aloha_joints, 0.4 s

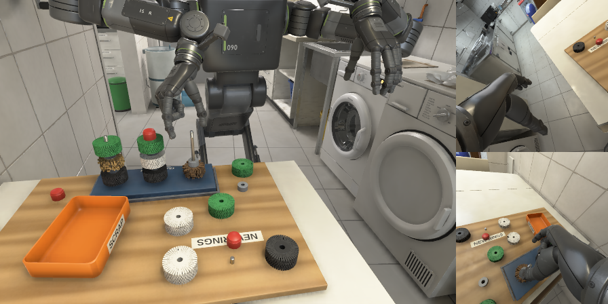R joints 110 51 -110 125 53 -89 139, 485 -229 180, 29 19 -94, 57 -82 0, 48, tips 15 3 125, 15 89 125, 6 44 74, -10 40 64, -21 39 59. L joints 81 47 -57 119 59 -99 60, 481 184 259, 0 0 -100, -100 0 0, 96, tips 15 12 123, 21 -106 124, 4 -106 125, -13 -107 122, -28 -104 102. Torso joints 252. Base. Camera 1025 -252 421, -85 18 -49, 20 98 1
[1.419, 0.817, -0.991, 2.078, 1.022, -1.725, 1.044, 1.00, 0.015, 0.012, 0.123, 0.021, -0.106, 0.124, 0.004, -0.106, 0.125, -0.013, -0.107, 0.122, -0.028, -0.104, 0.102, 1.912, 0.885, -1.921, 2.184, 0.922, -1.561, 2.426, 0.50, 0.015, 0.003, 0.125, 0.015, 0.089, 0.125, 0.006, 0.044, 0.074, -0.010, 0.040, 0.064, -0.021, 0.039, 0.059, 0.252, 0.000, 0.000, 0.000]

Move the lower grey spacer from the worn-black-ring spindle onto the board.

[1.413, 0.817, -0.994, 2.076, 1.017, -1.720, 1.044, 1.00, 0.015, 0.012, 0.123, 0.021, -0.106, 0.124, 0.004, -0.106, 0.125, -0.013, -0.107, 0.122, -0.028, -0.104, 0.102, 1.918, 0.884, -1.928, 2.253, 0.932, -1.599, 2.481, 0.50, 0.015, 0.003, 0.125, 0.015, 0.089, 0.125, 0.007, 0.044, 0.074, -0.010, 0.040, 0.066, -0.021, 0.040, 0.059, 0.254, 0.000, 0.000, 0.000]
